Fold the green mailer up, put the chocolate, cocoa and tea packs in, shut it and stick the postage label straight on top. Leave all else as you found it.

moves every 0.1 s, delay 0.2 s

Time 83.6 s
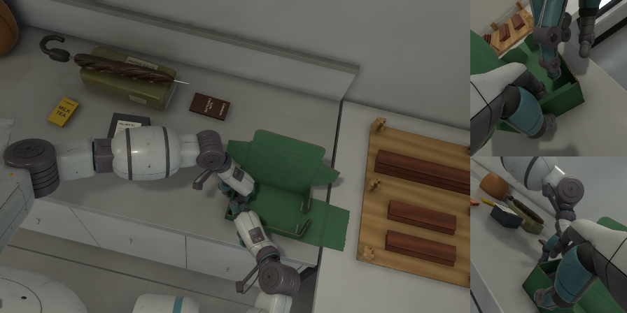C565 R531813346482585549471447580046t522512652i521603653m509554593e525794192 L530825370491600503404490525005t523452650i531427654m506426654e402751355

hold
hold
hold
R501500500
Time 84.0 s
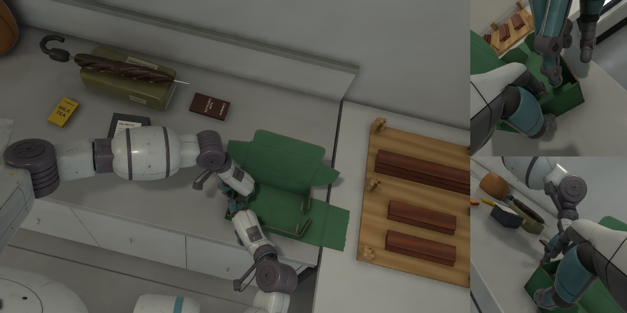C565 R531813346482585550471447580046t522512652i521603653m509554593e525794192 L530825370491600503404490525005t523452650i531427654m506426654e402751355

R502499499
hold
hold
hold
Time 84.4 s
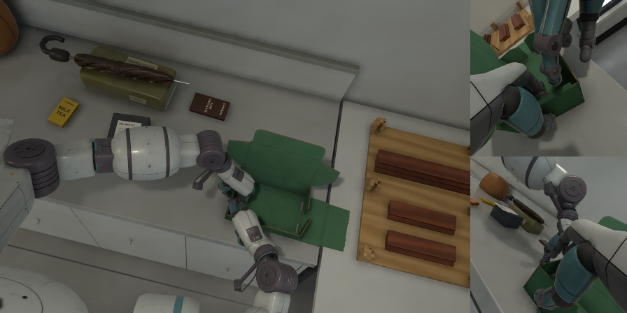C565 R531813346482585550471447580046t522512652i521603653m509554593e526794192 L530825370491600503404490525005t523452650i531427654m506426654e402751355

R500508498500499500500
R501516495500498500500
R501518496
R501516499
R500516501
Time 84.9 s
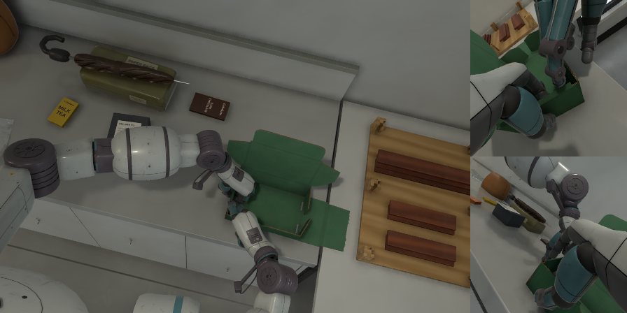C565 R531817344481585549469447579046t522512652i521603653m509554593e526793190 L530825370491600503404490525005t523452650i531427654m506426654e402751355

R500520501 Li498520492m501509496
R500525502498500500500i501494501
R501527503i502490502e496504505
R501524504i502484502
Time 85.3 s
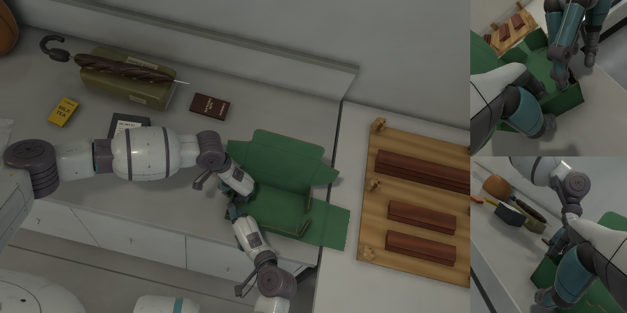C565 R531820344480583552470444577051t522512652i520613652m509554593e525793189 L530825370491599504404490525004t522452650i530428653m506426653e402751355

Rt499500500i502478503
Ri502472503
Ri502468502
Ri503465501
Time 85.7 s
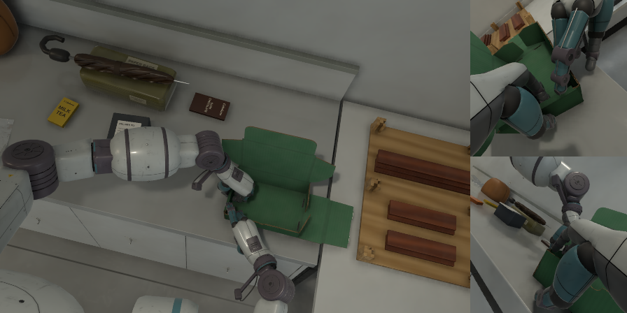C565 R531822344479581555470441575055t521512652i521621651m509554593e523793189 L529825370491600503404490525004t521453651i529429653m506427653e402751355

R500517504491500498500i503462500
R500518504t501500500i504459500
Ri505457499
Ri506455498 Lt503482493i500512496m500504498
